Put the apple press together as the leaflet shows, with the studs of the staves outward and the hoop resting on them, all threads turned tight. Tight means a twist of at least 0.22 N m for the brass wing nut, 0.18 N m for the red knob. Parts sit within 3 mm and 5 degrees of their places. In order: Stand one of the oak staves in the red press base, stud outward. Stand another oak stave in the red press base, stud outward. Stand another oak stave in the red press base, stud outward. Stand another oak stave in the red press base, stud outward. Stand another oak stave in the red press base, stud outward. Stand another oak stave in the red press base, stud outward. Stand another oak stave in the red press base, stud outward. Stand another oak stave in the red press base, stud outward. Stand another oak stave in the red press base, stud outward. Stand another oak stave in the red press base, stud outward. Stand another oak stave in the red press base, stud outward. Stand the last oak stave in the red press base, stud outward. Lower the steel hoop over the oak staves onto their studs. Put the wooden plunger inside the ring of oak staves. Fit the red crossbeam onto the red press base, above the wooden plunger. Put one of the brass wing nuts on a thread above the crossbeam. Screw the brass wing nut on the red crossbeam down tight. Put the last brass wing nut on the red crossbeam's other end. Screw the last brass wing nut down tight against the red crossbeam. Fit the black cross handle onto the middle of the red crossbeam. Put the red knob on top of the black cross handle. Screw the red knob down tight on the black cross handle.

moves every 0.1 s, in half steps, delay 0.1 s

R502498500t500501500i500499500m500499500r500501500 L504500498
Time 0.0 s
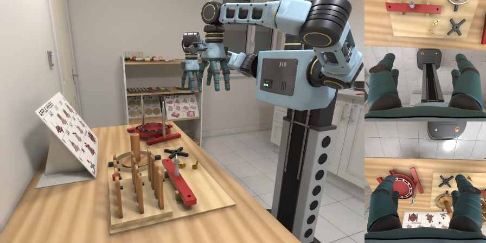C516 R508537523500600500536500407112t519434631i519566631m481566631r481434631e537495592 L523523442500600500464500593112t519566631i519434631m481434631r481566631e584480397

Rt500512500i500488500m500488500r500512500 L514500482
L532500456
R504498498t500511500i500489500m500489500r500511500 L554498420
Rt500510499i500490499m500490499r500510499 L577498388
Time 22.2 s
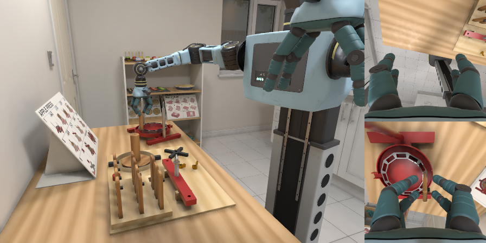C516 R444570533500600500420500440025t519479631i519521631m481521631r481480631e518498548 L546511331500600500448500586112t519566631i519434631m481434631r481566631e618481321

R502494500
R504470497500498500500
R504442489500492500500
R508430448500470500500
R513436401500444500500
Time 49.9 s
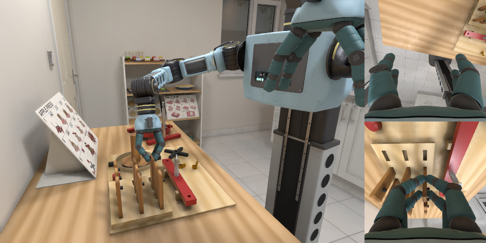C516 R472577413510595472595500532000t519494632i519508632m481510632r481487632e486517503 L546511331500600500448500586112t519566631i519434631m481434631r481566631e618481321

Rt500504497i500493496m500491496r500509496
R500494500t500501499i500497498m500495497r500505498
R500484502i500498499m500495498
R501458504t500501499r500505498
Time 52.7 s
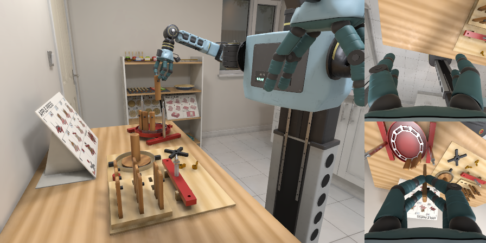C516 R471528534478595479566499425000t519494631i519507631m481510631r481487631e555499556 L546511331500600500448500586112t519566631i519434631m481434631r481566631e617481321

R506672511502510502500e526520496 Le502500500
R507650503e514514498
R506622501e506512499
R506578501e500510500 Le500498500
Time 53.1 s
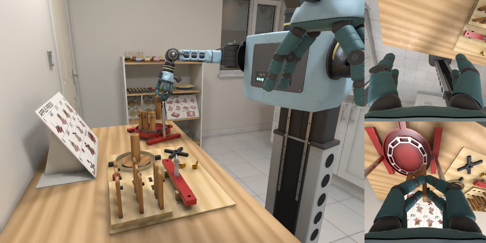C516 R471555537477595481560499420000t519494631i519507631m481510631r481487631e560502556 L546511331500600500448500586112t519566631i519434631m481434631r481566631e617481321

R506540501502500500500
hold
hold
hold
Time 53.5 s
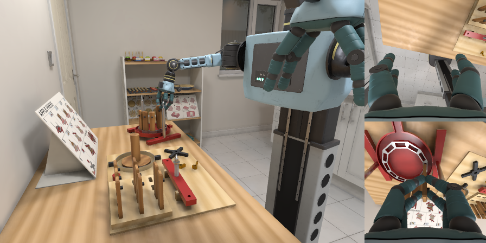C516 R471565537476595482560500420000t519494631i519507631m481510631r481487631e560503556 L546511331500600500448500586112t519566631i519434631m481434631r481566631e617481321

R502500500
hold
R502504500498500502500
R504506497499500504500
R504510497
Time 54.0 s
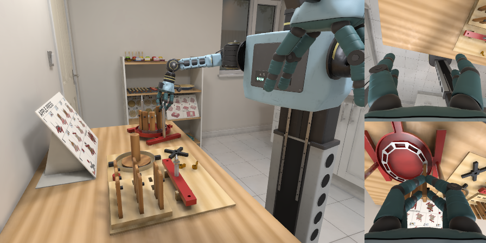C516 R471565537476595482560500420000t519494631i519507631m481510631r481487631e560503556 L546511331500600500448500586112t519566631i519434631m481434631r481566631e617481321

R504510497499500504500
R502512500
R502512500
R502512502
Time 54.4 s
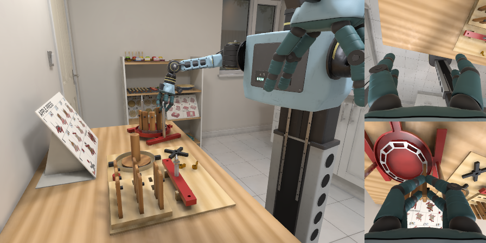C516 R472567537475595481560500420000t519494631i519507631m481510631r481487631e561504556 L546511331500600500448500586112t519566631i519434631m481434631r481566631e617481321

R502512500
R502512500
R502514500
R502514500
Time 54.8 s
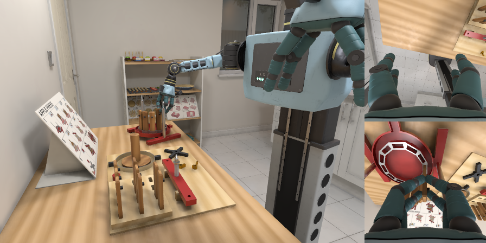C516 R472569537474595481560500420000t519494631i519507631m481510631r481487631e561504556 L546511331500600500448500586112t519566631i519434631m481434631r481566631e617481321

R502514500
R502512502
R502512502
hold
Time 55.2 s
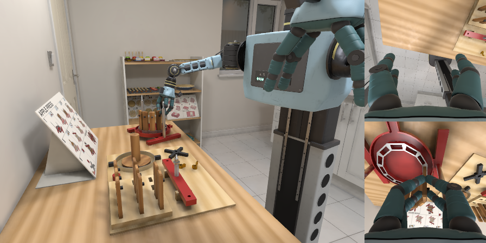C516 R472571537474595481560500420000t519494631i519507631m481510631r481487631e560504556 L546511331500600500448500586112t519566631i519434631m481434631r481566631e617481321

R502504500
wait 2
Rt500501500i500498499m500496498r500504499
Rt500495500i500504500m500502499r500499499
Rt500489501i500511501m500508500r500494500
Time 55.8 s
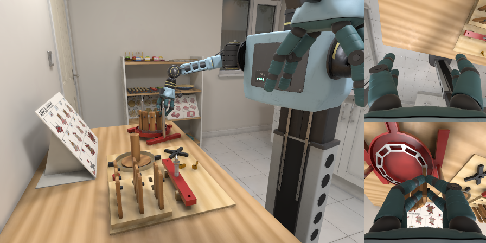C516 R472572537474595481560500420000t519494631i519507631m481510631r481488631e560504556 L546511331500600500448500586112t519566631i519434631m481434631r481566631e617481321

Rt500487500i500512500m500510500r500493500
Rm500509500r500493500
Rm500505500r500496500
hold
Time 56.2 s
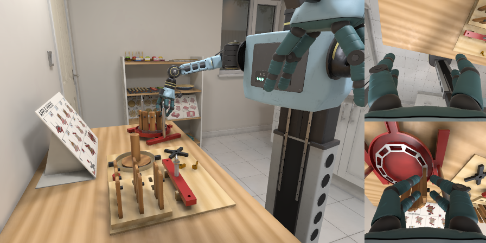C516 R472573537474595481560500420020t519481631i519517631m481518631r481481631e560504556 L546511331500600500448500586112t519566631i519434631m481434631r481566631e617481321

hold
hold
R502498500
hold
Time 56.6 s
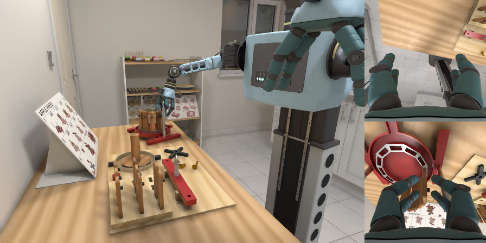C516 R472573537474595481560500420024t519480631i519519631m481520631r481480631e560504556 L546511331500600500448500586112t519566631i519434631m481434631r481566631e617481321

R502496500
R502478500e506504499
R502446500500498500500e506498499
R500404498502494500500e504494499
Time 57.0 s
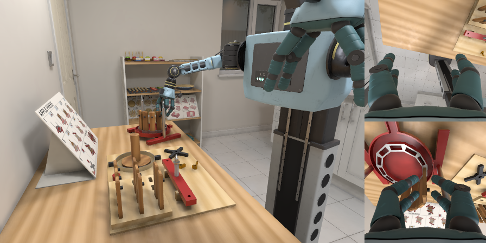C516 R472572537474595481560500420024t519480631i519520631m481520631r481480631e560504556 L546511331500600500448500586112t519566631i519434631m481434631r481566631e617481321

R499364494502486498500e492486501
R494338485503480495500e476480504 Le500500500
R488326476503474495500e455476507
R479326459505470493500e428474505 Le498500500
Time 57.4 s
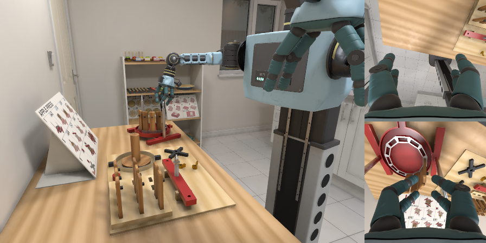C516 R471554536476595481564501423024t519480631i519520631m481520631r481480631e560502556 L546511331500600500448500586112t519566631i519434631m481434631r481566631e617481321

R472332440505466493500e403474501
R464346415505464493500e382472494
R456366391507462493500e360480484
R453394368507460495500
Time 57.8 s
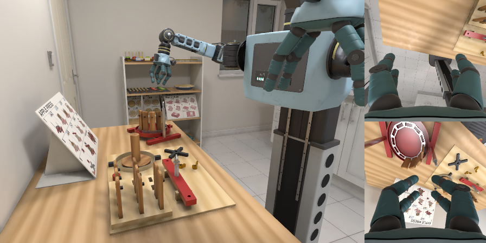C516 R467527528482596481576501435024t519480631i519520631m481520631r481480631e547498556 L546511331500600500448500586112t519566631i519434631m481434631r481566631e617481321

R451422346507458495500
R453454331507458495500
R458484324509458494500
R466510321510458496500
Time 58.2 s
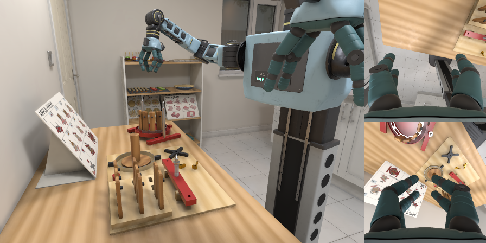C516 R459513507490598482588501453024t519480631i519520631m481520631r481480631e523496550 L546511331500600500448500586112t519566631i519434631m481434631r481566631e617481321

R471530320510458496500
R480548323508456499500
R487560326508456499500
R493570329508458499500e416518392 Le500500500
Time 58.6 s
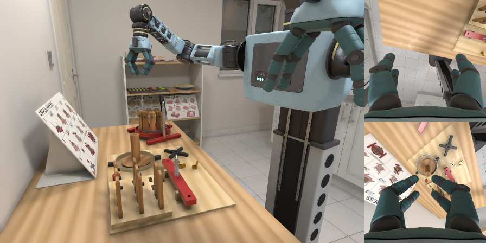C516 R453517479496599486597500474024t519480631i519520631m481520631r481480631e502498536 L546511331500600500448500586112t519566631i519434631m481434631r481566631e618481321

R498578332508458499500e425520386
R504586335508460501500e435522381
R509592339509460503500e447528381
R514598344509462503500e456530377
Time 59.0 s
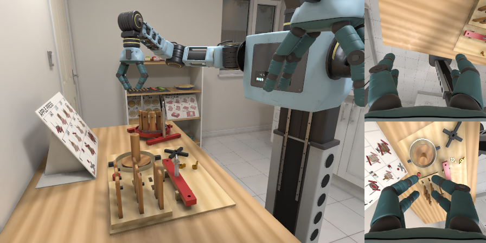C516 R452528453501600491600499497024t519480631i519520631m481520631r481480631e489501519 L546511331500600500448500586112t519566631i519434631m481434631r481566631e618481321

R518602347509464503500
R525608352507466503500
R530612356507468503500
R532614369505472503500
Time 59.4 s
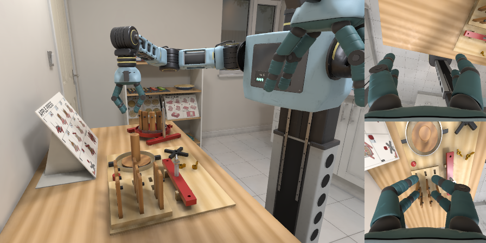C516 R454544428502600497599499517024t519480631i519520631m481520631r481480631e483505499 L546511331500600500448500586112t519566631i519434631m481434631r481566631e618481321

R531616390503476504500
R526596421501482504500
R517564455
hold
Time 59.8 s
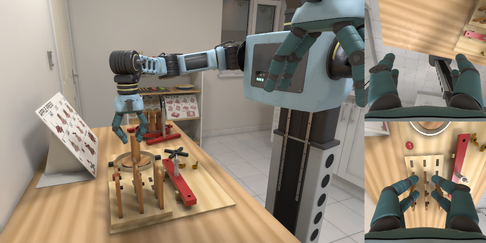C516 R459561410501600500595499530024t519480631i519520631m481520631r481480631e483512482 L546511331500600500448500586112t519566631i519434631m481434631r481566631e618481321

hold
hold
hold
hold
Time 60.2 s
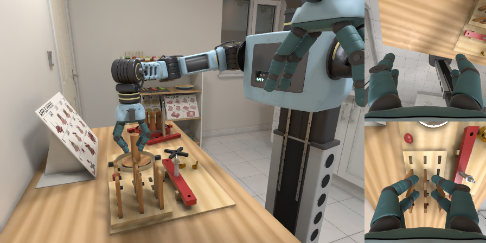C516 R460565407500600500595500533024t519480631i519520631m481520631r481480631e484513480 L546511331500600500448500586112t519566631i519434631m481434631r481566631e618481321

hold
hold
R501500504
R501500506
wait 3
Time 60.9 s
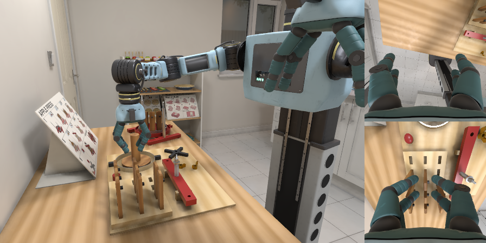C516 R460566407500600499595500533024t519480631i519520631m481520631r481480631e484513481 L546511331500600500448500586112t519566631i519434631m481434631r481566631e618481321

R500524502
R500548502
R500558502
R500552502500500502500t500504500i500496500m500495500r500505500
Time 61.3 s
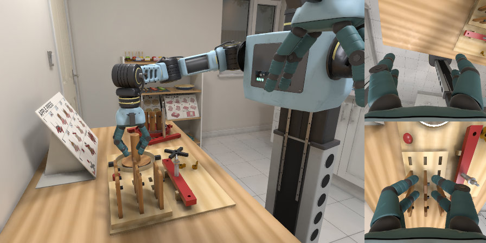C516 R460570407500600500595500533024t519480631i519520631m481520631r481480631e484514480 L546511331500600500448500586112t519566631i519434631m481434631r481566631e618481321

R501534504
Rt500504500m500495500
R503506504500500500500t500504500i500496500m500495500r500505500
Rt500504500m500495500r500504500
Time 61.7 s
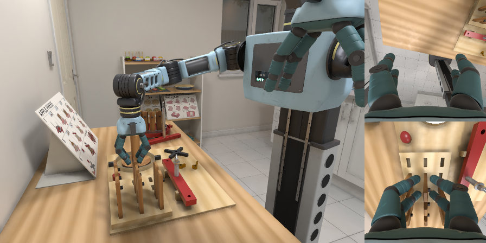C516 R459575407500600500595500533016t519484631i519516631m481516631r481484631e484517480 L546511331500600500448500586112t519566631i519434631m481434631r481566631e618481321

Rt500504500i500496500m500495500r500504500
Rt500504500i500496500m500495500r500505500
Rt500504500m500495500
Rt500504501i500496501m500500499r500499500
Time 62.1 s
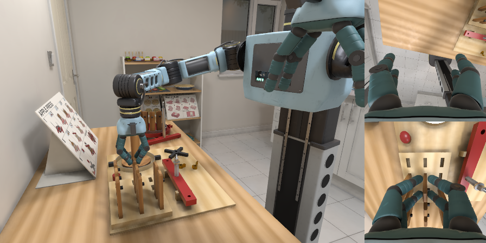C516 R460575407500600500595500533007t519489631i519512631m481511632r481488631e485517480 L546511331500600500448500586112t519566631i519434631m481434631r481566631e618481321

Rt500504500i500496500m500500499
R500500502t500505500i500496500r500500499
Ri500495500
Rt500502499i500497499m500496499r500505499
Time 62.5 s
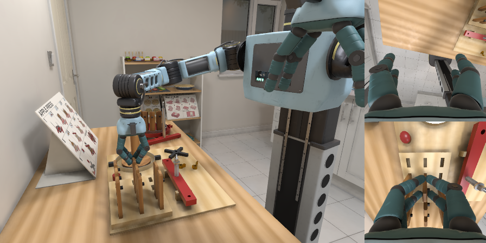C516 R459575407500600500595500533000t519494631i519508631m481512631r481487631e485517480 L546511331500600500448500586112t519566631i519434631m481434631r481566631e618481321

Rt500507496i500488494m500487495r500514495
Rt500502498i500496497m500495498r500506498
R502494502i500497498r500504498
R502484502
R501458506
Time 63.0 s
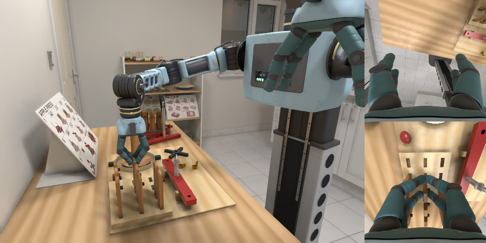C516 R459575407500600500595500533000t519494630i519507630m481511631r481488631e485517480 L546511331500600500448500586112t519566631i519434631m481434631r481566631e618481321

R503430516500502500500
R506404550500506500500
R512390587500510500500
R514388623500516500500
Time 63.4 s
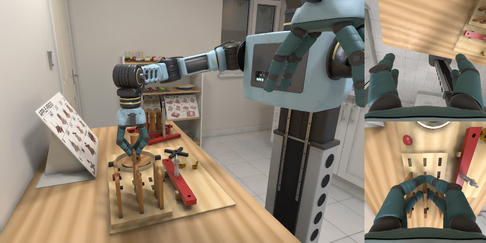C516 R460567409500600500595500532000t519494630i519507630m481511631r481488631e484514483 L546511331500600500448500586112t519566631i519434631m481434631r481566631e618481321

R517392643502518500500
R518398653502520498500
R519402655502522498500
R519404657502524498500i500497499
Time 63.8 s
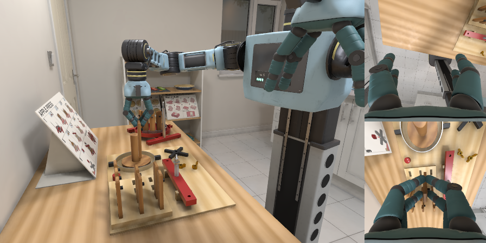C516 R462550429499600499597502523000t519494630i519507630m481511631r481488631e484508502 L546511331500600500448500586112t519566631i519434631m481434631r481566631e618481321

R519408659502524498500
R519412661504526497500
R520416665504526497500
R520420667502528498500
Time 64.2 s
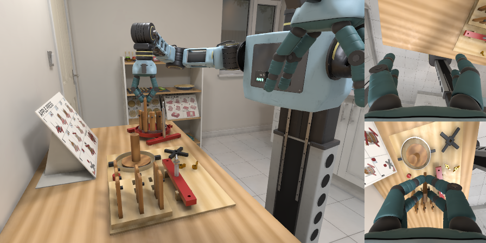C516 R464535454499600499599502510000t519494630i519507630m481511631r481488631e492502523 L546511331500600500448500586112t519566631i519434631m481434631r481566631e618481321

R520426665502528498500
R519434657502526498500
R519442647502524498500
R519448645502522498500
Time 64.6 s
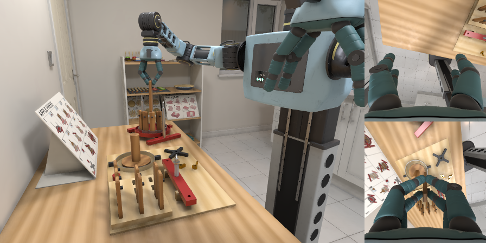C516 R467523479499600499600501496000t519494630i519507630m481511631r481488631e505498539 L546511331500600500448500586112t519566631i519434631m481434631r481566631e618481321

R518452653502524498500e600468557
R520458665502524498500e618450556
R522466675502526500500e635422545
R522480679502524500500e642408530
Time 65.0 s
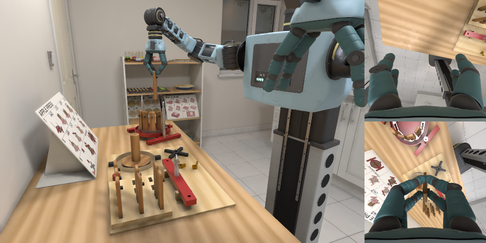C516 R469516503500600499599500483000t519494630i519507630m481511631r481488631e521494549 L546511331500600500448500586112t519566631i519434631m481434631r481566631e618481321

R522502677504524501500e633406511
R520534665504522501500e610434503
R519576643504520501500
R514616613502518502500
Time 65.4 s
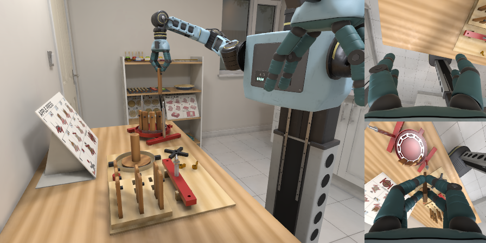C516 R472516530500600499595499470000t519494630i519507630m481511631r481488631e542481553 L546511331500600500448500586112t519566631i519434631m481434631r481566631e618481321

R510648575502516502500
R509666543502512502500
R507674519e501522506
R505664505
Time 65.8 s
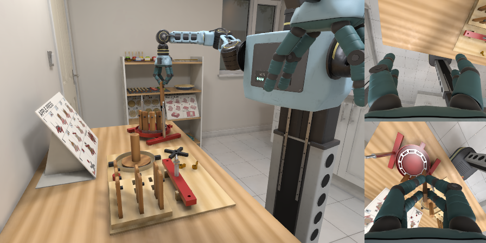C516 R473536544500600499592500462000t519494630i519507630m481511631r481488631e549480553 L546511331500600500448500586112t519566631i519434631m481434631r481566631e617481321

R504638499
R504602497
R506560497
R506528499
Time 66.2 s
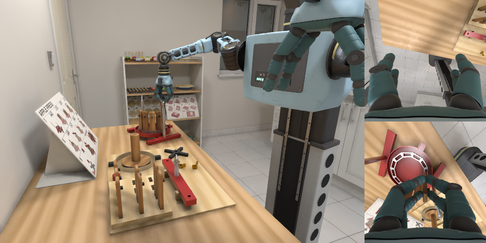C516 R473559545500600500592500460000t519494630i519507630m481511631r481488631e547484554 L546511331500600500448500586112t519566631i519434631m481434631r481566631e617481321

hold
hold
hold
hold
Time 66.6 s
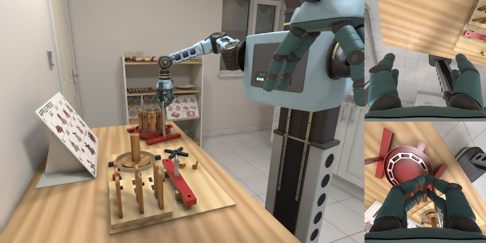C516 R474563545500600500592500460000t519494630i519507630m481511631r481488631e546484554 L546511331500600500448500586112t519566631i519434631m481434631r481566631e617481321

hold
R502498498
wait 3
R502500500
R504504499498500498500
R504508499
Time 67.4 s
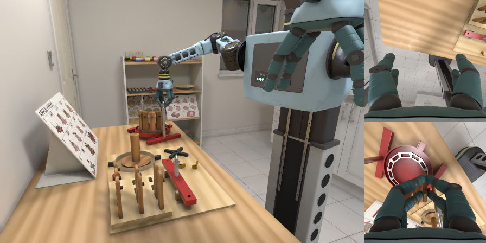C516 R473563545500600500592500461000t519494630i519507630m481511631r481488631e546484554 L546511331500600500448500586112t519566631i519434631m481434631r481566631e617481321

R504510499
R504512499
R504512499
R504512499
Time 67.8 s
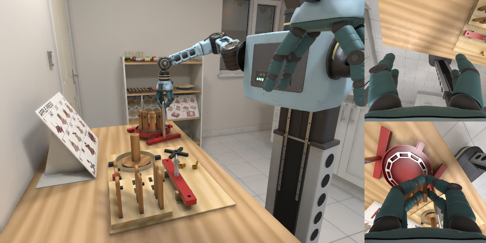C516 R474565545501600499592499461000t519494630i519507630m481511631r481488631e545484554 L546511331500600500448500586112t519566631i519434631m481434631r481566631e617481321

R502512500
R502512502
R502514502
R502514500
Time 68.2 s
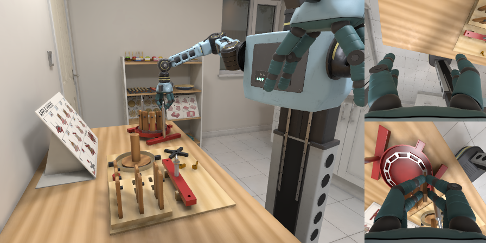C516 R474567545501600499592499461000t519494630i519507630m481511631r481488631e545484554 L546511331500600500448500586112t519566631i519434631m481434631r481566631e617481321

R502512500
R502512500500500500500
R502512500
R502512500
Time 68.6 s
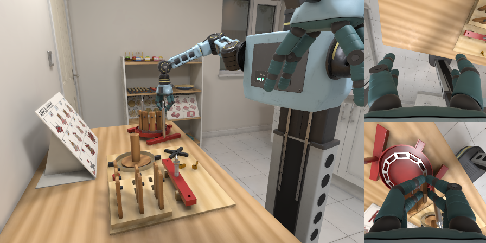C516 R474569545501600499592499460000t519494630i519507630m481511631r481488631e544485554 L546511331500600500448500586112t519566631i519434631m481434631r481566631e617481321

R502508500
hold
hold
hold
Rt500499500i500500499m500498499r500502499
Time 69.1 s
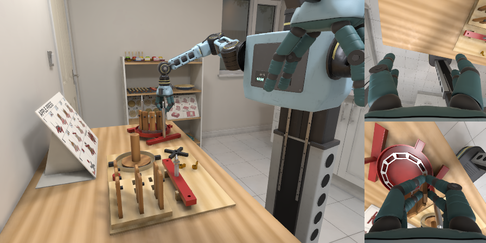C516 R474571545501600499592499460000t519494630i519507630m481511631r481488630e543485554 L546511331500600500448500586112t519566631i519434631m481434631r481566631e617481321

Rt500492501i500507500m500504500r500496500
Rt500487501i500512501m500508501r500492501
Rt500488501i500512501m500509501r500492501
hold
Rt500497500
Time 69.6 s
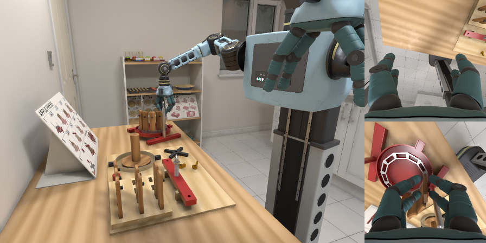C516 R474571545501600499592499461017t519483631i519516631m481517631r481483631e543485554 L546511331500600500448500586112t519566631i519434631m481434631r481566631e617481321

Rm500501500r500499500
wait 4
R502494500
R502468500
R504436497500498500500e520494501
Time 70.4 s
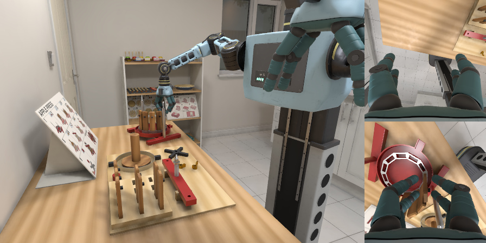C516 R474571545501600499592499461024t519480631i519520631m481520631r481480631e543485554 L546511331500600500448500586112t519566631i519434631m481434631r481566631e617481321

R507402479500494500500e528490500
R511378452500490500500e530488499
R515378415500486500500
R518392382500482498500
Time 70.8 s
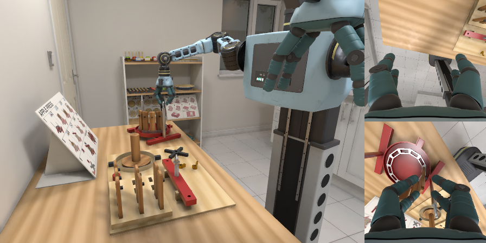C516 R474556541500600499593499463024t519480631i519520631m481520631r481480631e547483554 L546511331500600500448500586112t519566631i519434631m481434631r481566631e617481321

R516420356500480498500
R513442340500478498500
R508464333500476500500e422522496
R503478327498474500500
